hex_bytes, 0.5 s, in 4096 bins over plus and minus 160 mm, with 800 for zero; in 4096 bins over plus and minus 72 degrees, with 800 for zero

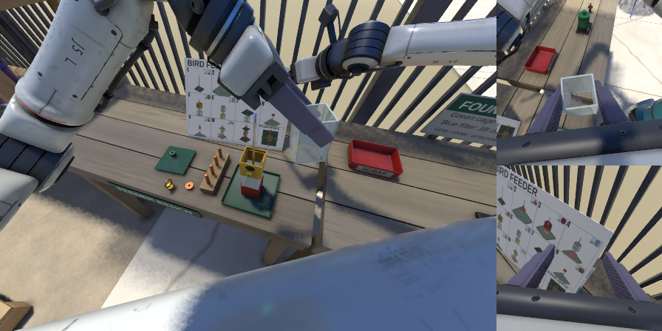R 132 281 534, -28 62 74, 94 0 35, 88. L 108 181 213, 74 67 -5, 3 -12 -99, 52. Base. Head -12 54. Camera 543, 0 81 59, 100 0 0

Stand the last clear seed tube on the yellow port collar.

8008008008008008004F581662A4637027BC982A18800800800800800
